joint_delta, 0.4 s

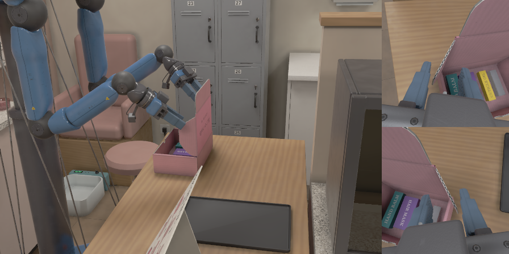R joints -7 -8 131 12 -75 -11, 510 -121 213, 71 28 -65, 35 -94 -2, 43. L joints 3 -6 129 21 -77 -22, 518 158 213, 69 -32 -65, -40 -92 2, 43. Torso joints 796. Base. Camera 857 -1396 730, -22 90 -38, 97 22 -3

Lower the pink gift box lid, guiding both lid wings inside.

R655526465756431237505 L635549442726402273505 B500500500
